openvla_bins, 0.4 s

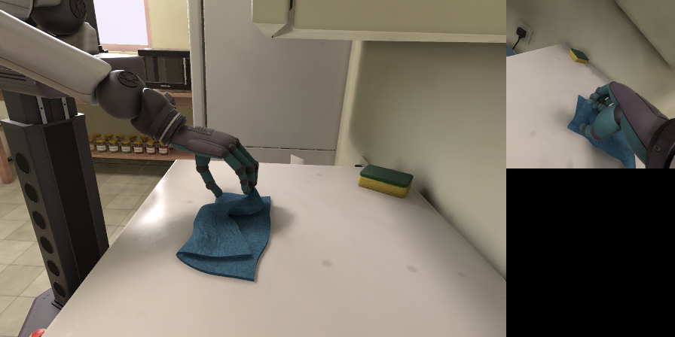R -38 33 554, 29 89 36, 96 -25 -15, 42, tips 15 18 124, 21 75 126, 4 75 125, -12 76 122, -28 78 109. Camera 1135, 3 -92 -39

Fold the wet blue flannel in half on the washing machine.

125 116 117 128 123 140 111 128 128 128 128 128 128 128 128 128 128 128 128 128 128 128
